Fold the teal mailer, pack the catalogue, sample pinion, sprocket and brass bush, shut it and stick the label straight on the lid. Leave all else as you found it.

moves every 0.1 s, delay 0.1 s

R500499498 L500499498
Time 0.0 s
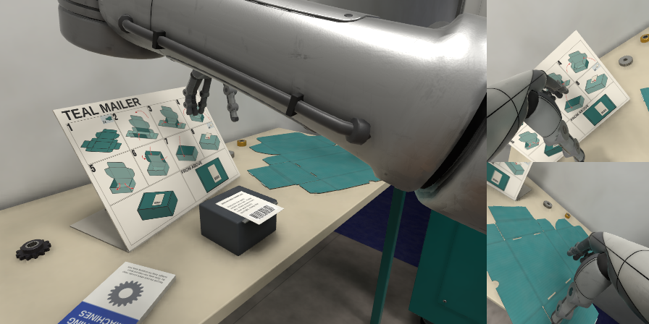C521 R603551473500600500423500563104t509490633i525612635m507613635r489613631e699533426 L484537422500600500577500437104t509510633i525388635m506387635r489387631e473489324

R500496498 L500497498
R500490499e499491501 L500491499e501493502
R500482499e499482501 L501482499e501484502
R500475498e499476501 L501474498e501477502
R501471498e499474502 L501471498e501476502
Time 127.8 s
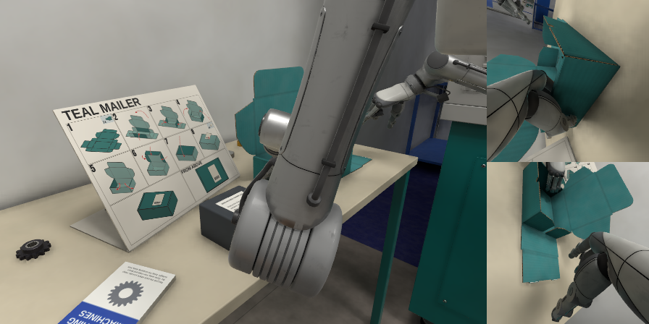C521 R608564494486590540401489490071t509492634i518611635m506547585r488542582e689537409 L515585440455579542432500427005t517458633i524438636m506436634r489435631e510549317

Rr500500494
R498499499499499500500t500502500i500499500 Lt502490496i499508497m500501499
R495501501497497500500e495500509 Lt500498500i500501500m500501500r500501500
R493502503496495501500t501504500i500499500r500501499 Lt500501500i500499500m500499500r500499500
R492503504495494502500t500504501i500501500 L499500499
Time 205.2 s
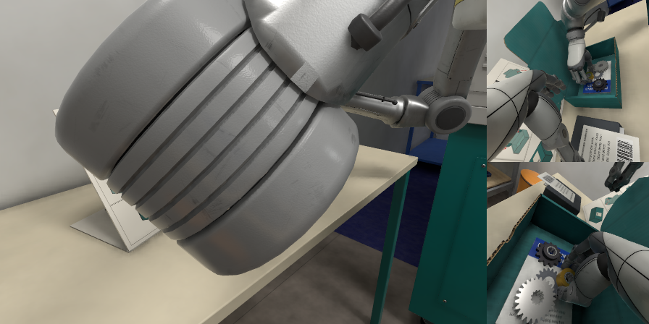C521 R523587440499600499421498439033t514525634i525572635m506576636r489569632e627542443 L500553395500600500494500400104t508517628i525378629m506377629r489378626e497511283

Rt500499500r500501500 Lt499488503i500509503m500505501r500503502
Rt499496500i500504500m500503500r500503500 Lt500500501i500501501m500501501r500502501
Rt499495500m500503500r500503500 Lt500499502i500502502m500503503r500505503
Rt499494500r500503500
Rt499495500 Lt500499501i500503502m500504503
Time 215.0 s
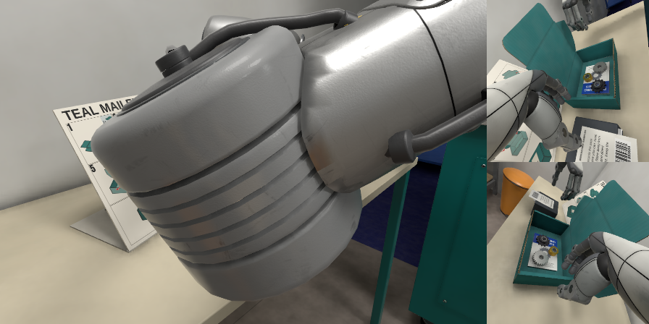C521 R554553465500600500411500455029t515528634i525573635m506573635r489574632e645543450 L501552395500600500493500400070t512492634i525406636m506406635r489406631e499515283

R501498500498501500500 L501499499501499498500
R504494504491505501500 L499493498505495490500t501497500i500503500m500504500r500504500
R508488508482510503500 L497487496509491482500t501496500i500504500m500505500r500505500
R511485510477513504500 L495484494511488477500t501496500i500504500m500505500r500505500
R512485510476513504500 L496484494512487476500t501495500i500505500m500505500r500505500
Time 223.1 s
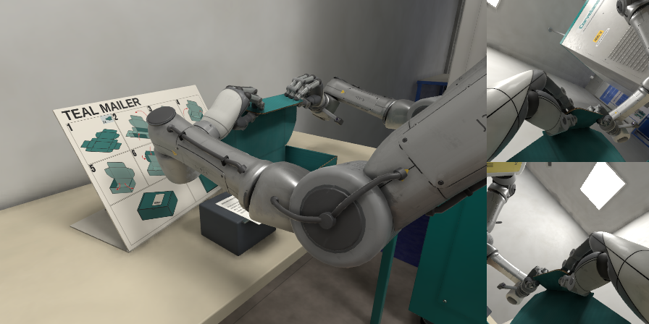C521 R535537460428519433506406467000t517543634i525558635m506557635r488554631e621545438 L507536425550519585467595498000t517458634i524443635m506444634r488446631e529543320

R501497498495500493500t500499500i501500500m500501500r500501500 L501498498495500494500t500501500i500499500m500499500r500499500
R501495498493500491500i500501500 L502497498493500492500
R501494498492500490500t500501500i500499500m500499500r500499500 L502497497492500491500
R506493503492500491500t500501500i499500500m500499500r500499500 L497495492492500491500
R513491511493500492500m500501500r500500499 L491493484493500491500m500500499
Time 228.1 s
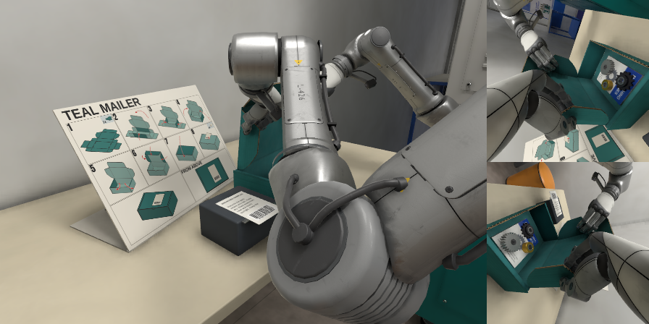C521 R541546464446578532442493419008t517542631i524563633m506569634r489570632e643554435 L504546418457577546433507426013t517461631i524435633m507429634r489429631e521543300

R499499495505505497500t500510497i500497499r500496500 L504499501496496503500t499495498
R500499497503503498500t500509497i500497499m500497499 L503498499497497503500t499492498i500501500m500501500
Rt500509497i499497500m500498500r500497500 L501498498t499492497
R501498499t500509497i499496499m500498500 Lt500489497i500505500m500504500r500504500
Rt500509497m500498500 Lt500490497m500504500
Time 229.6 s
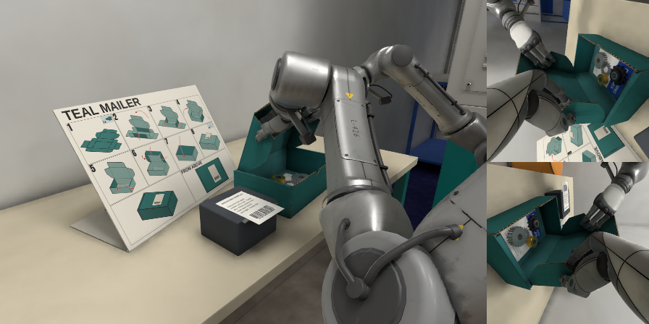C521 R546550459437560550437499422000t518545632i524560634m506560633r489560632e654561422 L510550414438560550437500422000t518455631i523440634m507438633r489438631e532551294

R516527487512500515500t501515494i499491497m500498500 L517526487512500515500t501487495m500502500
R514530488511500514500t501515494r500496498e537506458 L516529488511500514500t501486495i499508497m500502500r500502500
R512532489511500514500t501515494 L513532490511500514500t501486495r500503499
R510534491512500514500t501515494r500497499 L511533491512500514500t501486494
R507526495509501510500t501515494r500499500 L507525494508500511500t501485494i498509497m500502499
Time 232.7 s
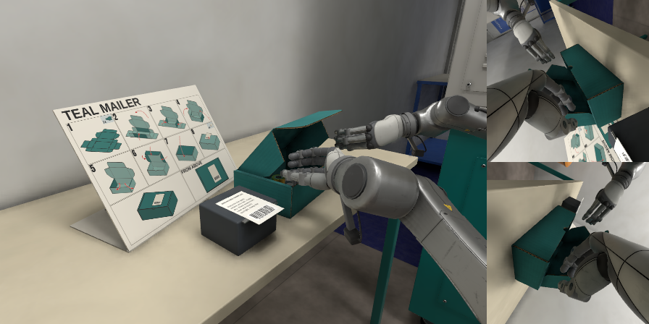C521 R568563451424524561437500422016t516535634i525567635m507567635r489568631e695559397 L523563393424523561438501422016t516465634i524433635m506432635r489431631e569562263

R490495541485500482500t499495500i500505500m500505500r500505500e471496557 L477479489504489479500t499504500i500496500m501496500r500497500
R477495534482500478500i500503500m500503500r500503500e454495562 L483478497505487476500i500497500
R472495531482500476500t499494500i500506500m500505500r500505500e446489566 L486477502505486474500t499504500i500496500m500496500r500496500
R470496528482500476500t500498500i500502500m500501500r500501500 L488477504505486473500r500498500
R467497527481501476500t499496500i500504500m500504500r500504500 L489476505505486473500t499504500i500496500m500496500r500496500
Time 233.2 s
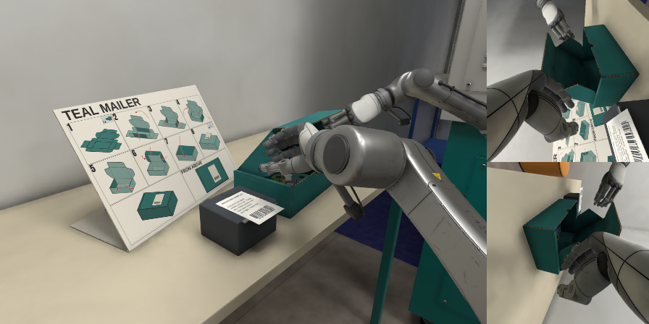C521 R563563470437560549438499422029t515528634i525573635m507573635r489574631e681555427 L512554388427548549459527413027t515471634i525427635m507427635r489427631e569564267

R465499525481501476500 L490477506505486473500e494505540
R463501523481500476500t499494500i500505500m500506500r500506500 L490478506505486473500t499504500i500497500m500496500r500496500e478499531
R460503519481500476500t499495500i500505500m500505500r500505500 L491478508505486473500i500498500e467495525
R457505515481500476500 L493478509506486473500t499504500i500496500m500497500r500497500e468493528
R455509507483500478500 L497479513506486474500i500497500e470492530
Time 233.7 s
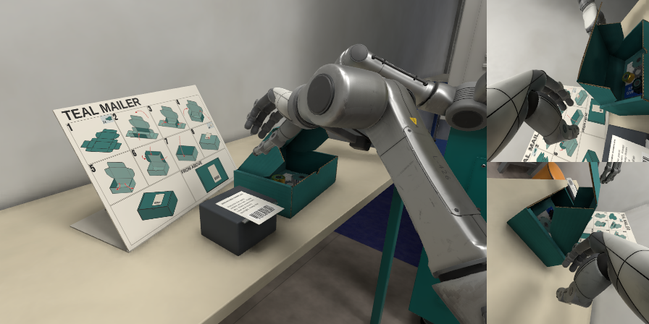C521 R546565483471593523437500422042t514522634i525579635m507580635r489581631e648540454 L507544391447575539499546411037t514476634i525423635m506422635r489422631e563565285

R453513497485500481500 L501479517505486473500t499503500i500497500m500497500r500497500e468489531
R456517483489500486500 L508481524505486473500e468486533
R462519468495500493500 L518483532505486473500e472486538
R467521459 L528484540505487474500e476484542
R470521455 L535484547506487474500e477481545
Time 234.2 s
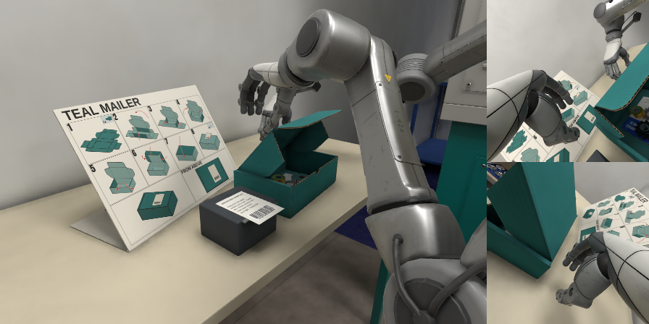C521 R525574478500600499438499422045t514520634i525581635m507581635r489582631e612524455 L510535403478590537543543421045t514480634i525419635m506419635r489418631e548560302

R477517464501501501500 L538486551506486473500e477478546
R488509481 L538488552505486473500e479475546
L531489541504490479500e485478536
L517493521503495489500e492488517
hold
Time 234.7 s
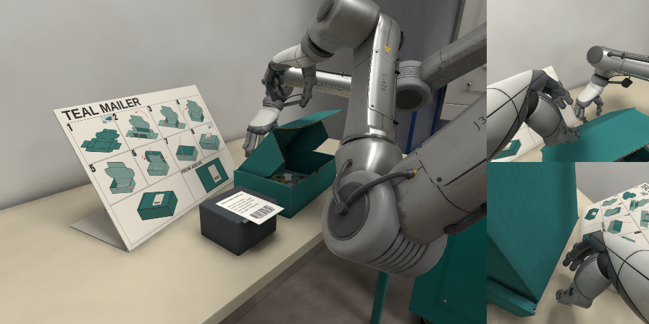C521 R515580465500600500437500422045t514520634i525581635m507581635r489582631e606527448 L529529428510590543575522437045t514480634i525419635m506419635r489418631e539549324

L500499497
hold
hold
hold
R501499500 L500500499
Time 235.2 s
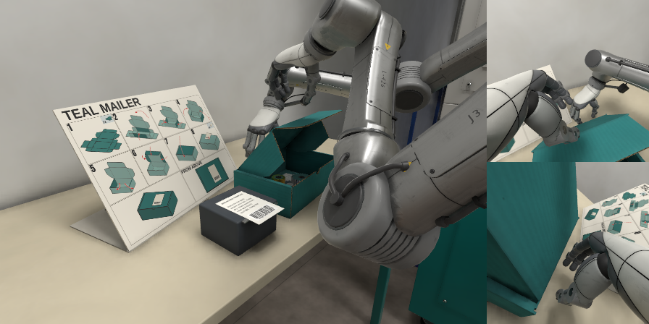C521 R515580464500600500437500422045t514520634i525581635m507581635r489582631e606528448 L530528429512589545576521439045t514480634i525419635m506419635r489418631e538548325

hold
hold
hold
R503500490 L504512495e492500487
R505502483500499500500 L508525491500499500500e486501475
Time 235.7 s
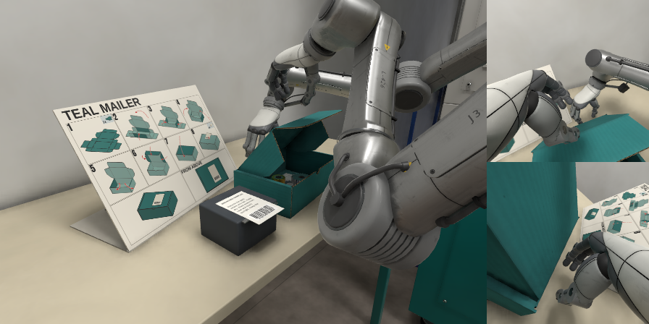C521 R515580465500600500437500422045t514520634i525581635m507581635r489582631e606528448 L530529429512589545576521439045t514480634i525419635m506419635r489418631e538548324

R504502485 L508532490e493506473
L506530493502500501500e504510477
R501499497 L505528496504500505500e511513476
L504525496508500509500e514515473
L505522495510500513500
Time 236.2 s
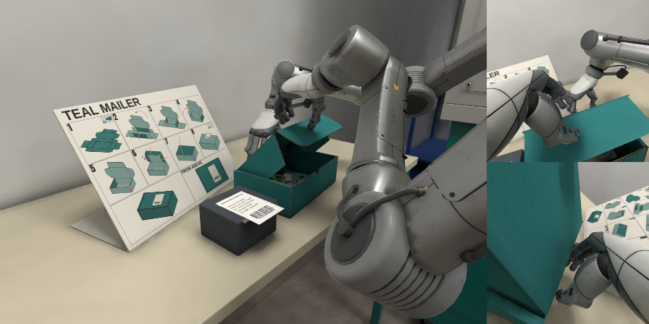C521 R516581460500600500438500422045t514520634i525581635m507581635r489582631e609531447 L533544426507587548576527440046t513481634i525419635m506419635r489418631e537552312

L506522495512500515500
L505523495512500515500
L505525495512500514500
L505526495511500513500t500497500
L505527495511500513500e528511477
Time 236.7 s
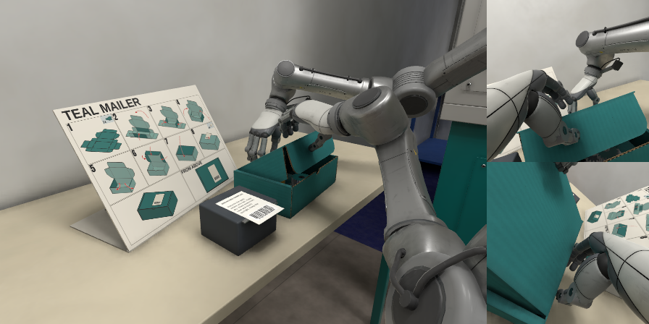C521 R516581460500600500437500422045t514520634i524581635m507581635r489582631e609531447 L535555424487576564566555448047t513482634i525419635m506418635r489418631e549560298

Ri501501500 L505525495510501512500e527509481
R500499499 L506523496507501509500t501497500e525508486
L506514497500500500500t501497500
L505506498494500491500
L504501499490500486500
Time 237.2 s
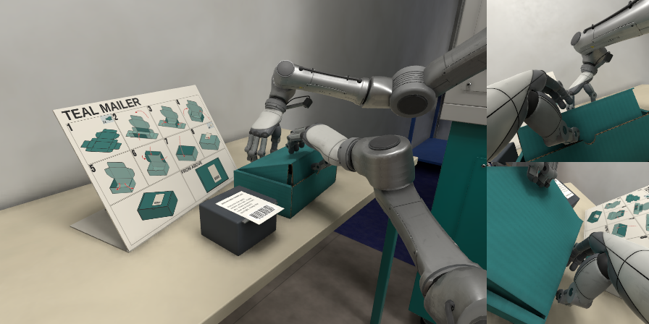C521 R516581460500600500437500422045t514520634i525581635m507581635r489582631e608531447 L538564422480569570560565453045t514480634i525419635m506419635r489418631e561565289

L504501499488500485500
Ri501501500 L504502498487500484500t500501500e479493516
L503504498487500484500
L502506499487500484500r500504499
L501507499487500485500t500501500r499505499
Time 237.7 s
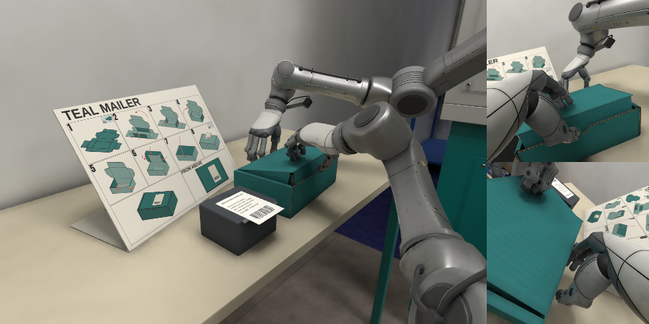C521 R516581460500600500438500422045t514520634i525581635m507581635r489582631e608531447 L540567421501584554574536442044t514479634i525419635m506418635r489414632e553562295

L501509499489501488500r499506499
Ri500502501 L500510499492500491500
L500507499495500494500r500504500
hold
hold
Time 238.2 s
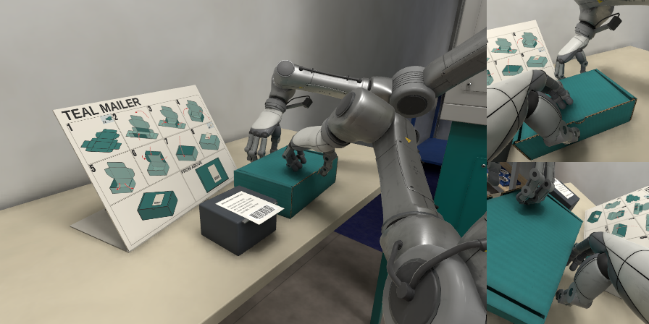C521 R516581460500600500438500422046t514520634i525583636m507581635r489582631e609531447 L541571421516590541577514438045t514480634i525419635m506418635r489417631e549560301

Ri500500499
Lr499505501
Ri500499499
R500496500 L500500498
R498482507 L497486491
R497466514 L491470481500499500500t500499500i500502500m500501500e485494492
R505455514 L481466469501499504500t500498500i500501500m500501500e480492481
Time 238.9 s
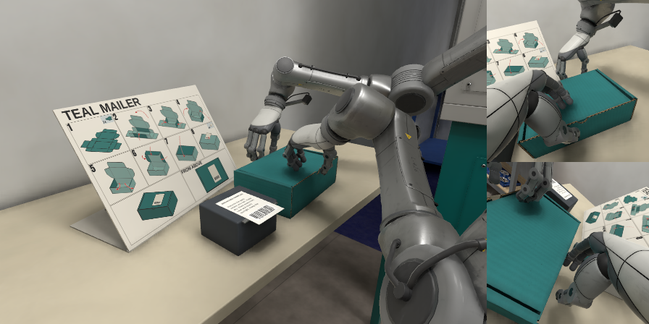C521 R516577462500600500438500422045t514520634i525581635m507581635r489582631e608530448 L540567419516590541577514438045t514480634i525419635m506418635r488421632e549560301

R517455510500500499500t500502500i500499500m500499500r500498500 L472474460501499508500t500492499i500504500m500502500r500503500e479492468
R532466503499500498500t500501500i500500501m500500501r500497500 L467484455501498511500t500498500i500502500m500502500e483492457
R543479498497500497500t500505499i500498500m500499500r500495500 L467490453501498513500t501496500i500505500m500505500r500504500e488491451
R551491495496500496500t500501500i500499500m500499500r500499500 L472496448501498516500t500498501i500505500r500503500e497493444
R549496494497500496500t501504500i500496500m500496500r500497500 L479500445502497519500i500505500m500505500e509495439
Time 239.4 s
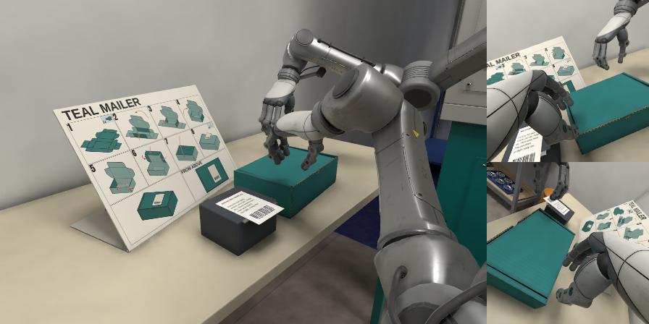C521 R529560465502600498438500422042t514523634i525580635m507581635r489578631e617528454 L525558398500591542575528440036t514475634i525424635m506422635r488425632e540556283

R533498495498500497500i500496500m500495500r500497500 L489505442502496522500t499500500i500501500m501500500e524496434
R513499497498500498500t501503500i500495500m500495500 L498508441502496525500t500493498i500504499m500502499e537495433
Rt500504500m500499500 L503511440502496526500t500498500i500501500m500501500e547493433
Rt501512498i499493499m500497499 L505513445502496525500t500497500m500501500e550490439
Rt500501500i500499500m500499500 L505509465501498516500t500492498i499504499m500502500e534491462
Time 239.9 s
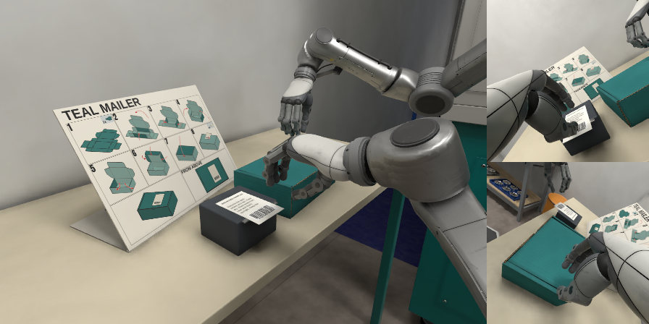C521 R540560464505600496438500422032t515527634i525575635m507576635r489575631e627533456 L519560368461581544562558447027t515470634i525429635m506426635r488427632e554553250

Rt500504499i500497499m500497499 L504504486t500501500i500499500m500502500e514496486
R501500500t499494501i501503500m500500501
hold
L501500500
Ri500501501
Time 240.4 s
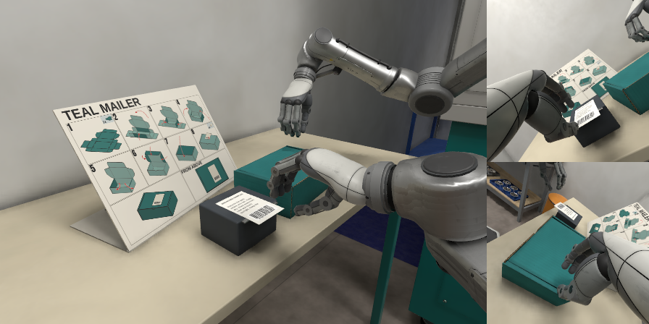C521 R540560464505600495438500422030t515528634i525574635m507574636r489575631e627532456 L520562362453577544556564447027t515471634i525428635m507428635r488427632e563551240

L502499499
L502499499
R501499499 L502499500
hold
hold
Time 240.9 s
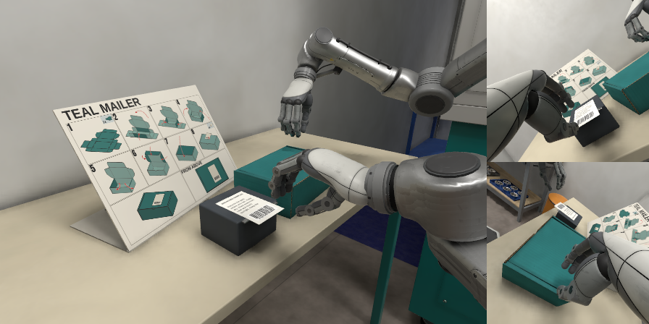C521 R540560464505600495438500422032t515527634i525575636m507574636r489575631e627532456 L521562362453577544556564448027t515471634i525427635m507428635r488427632e563551240

hold
L496510503502500502500
L491520507504500504500
L489526509504500504500e506507509
L489525510503500504500e502506510
L488519510502500503500
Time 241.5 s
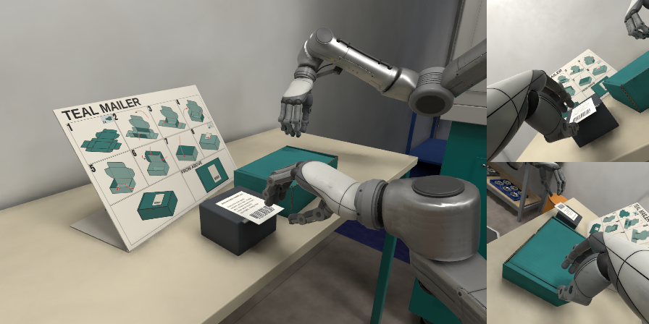C521 R540560464505600496438500422032t515527634i525575636m507574636r489575631e627533456 L518568365450573547554568450027t515471634i525427635m507428635r488427632e566553242

L487512511502500502500
L487506511
L488502511
L493500507
hold
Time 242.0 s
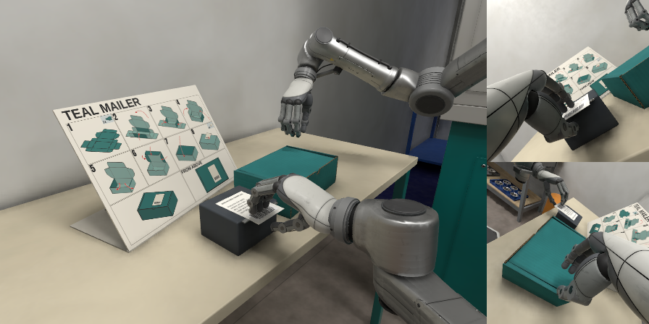C521 R540560464505600496438500422032t515527634i525575636m507574636r489575631e627532456 L511575371448570548552571452027t515471634i525427635m507428635r488427632e564556248

hold
Lt500499500i500501500m500501500r500503500
Lt501496500i500504500m500504500r500505500
hold
Lt500499500i500501500m500499500
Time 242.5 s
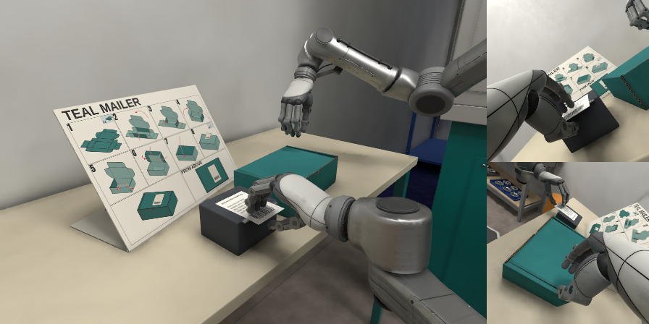C521 R540560464505600496438500422032t515527634i525575636m507574636r489575631e627532456 L510575372448570548552571452025t515470634i525429635m507429635r488429632e563556249

Lt500494499i500503499m500501500
Lt500499500i500501500
Lt500497500i500502500m500501500
Lt500494498i499504499m500502499
Lt500500501i500501500m500502500r500502500
Lt500499501i500503501m500504501r500504500
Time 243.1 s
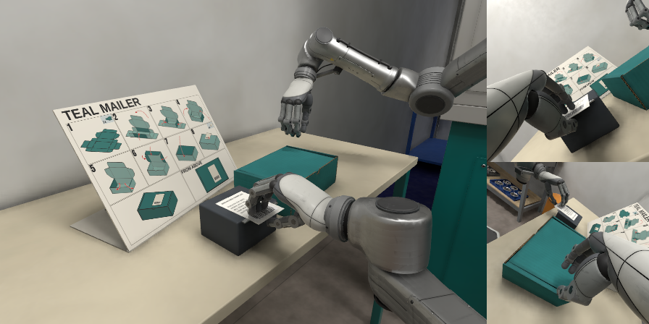C521 R540560464505600495438500422032t515527634i525575636m507574636r489575631e627532456 L510575372448570548552571452016t516464634i525433635m506431635r488432632e563556249

Lm500503501
Lt500498499i500501500m500501500
Lt501491498i499504498m500502499r500505500
Lt500497500i500504500m500503500r500504500
Lt500498501m500504500r500506500
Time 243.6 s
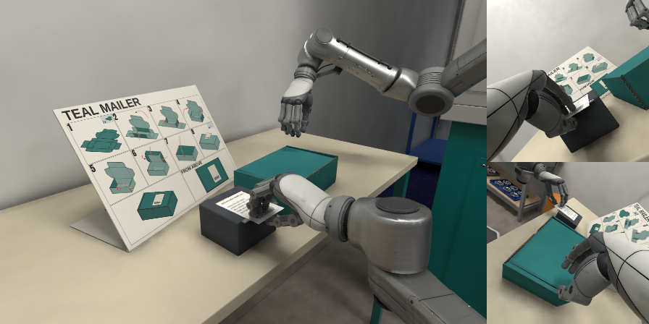C521 R540560464505600495438500422032t515527634i525575636m507574636r489575631e627532456 L510575372448570548552571452010t517461634i525436635m506435635r488436632e563556249

Lt500499501i500497500m500499500r500506499
Lt500496498i500500499m500500499r500502499
Lt501492497i500502498m500500499
Lt500494497m500502499
Lt500496499
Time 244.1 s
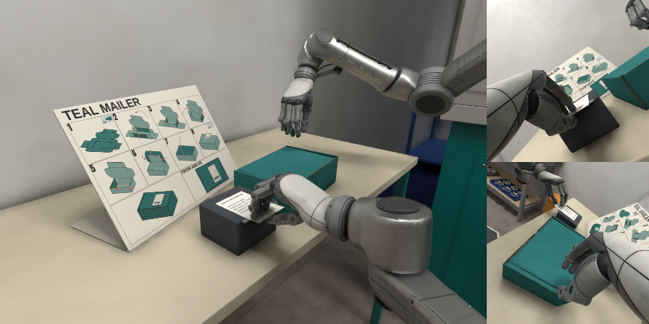C521 R540560464505600495438500422032t515527634i525575636m507574636r489575631e627532456 L510574372448570548551571452007t517459634i525437635m506436635r488441631e563556249

Lt500497499
Lt500497499
Lt500496499i499502500
Lt500496499
Lt500496499
Lt500495499i500503499
Lt500494498i500504499m500503500
Lt500493498
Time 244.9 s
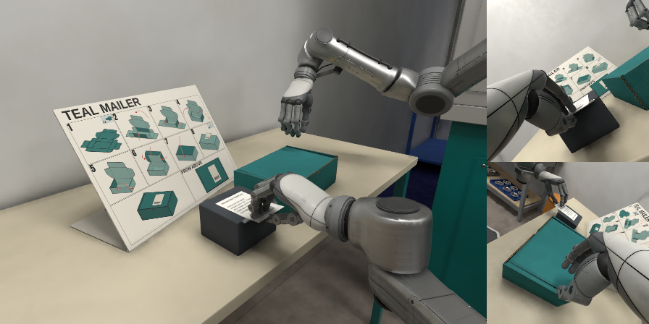C521 R540560464505600495438500422032t515527634i525575636m507574636r489575631e627532456 L510574372448570548551571452005t517458633i525438635m507436635r488441631e563556249

L500499500t500492497i499505498m500504499
L500499500t500492497r500502499
L500499500t500491497i499506498
L500499500t500492497m499504498
L500498500t500492497i499507498
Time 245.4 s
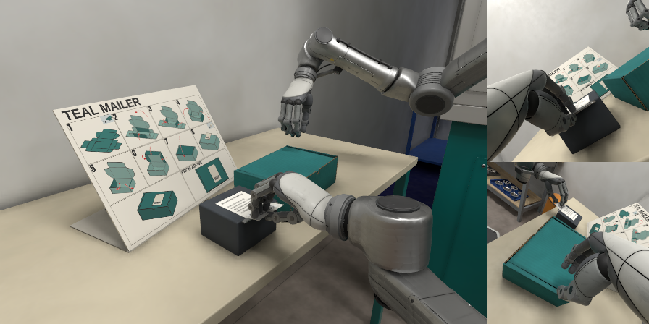C521 R540560464505600495438500422032t515527634i525575636m507574636r489575631e627532456 L510574372448570548551571452002t518456633i525439635m507437635r488441631e563556249

L500497500t500492498
L500490501t499493498m500503499
L499480501t499493498e489498501
L499469501499500499500t499493498i499506498e483496502
L499462501499500498500t499493498m500502500e479495504
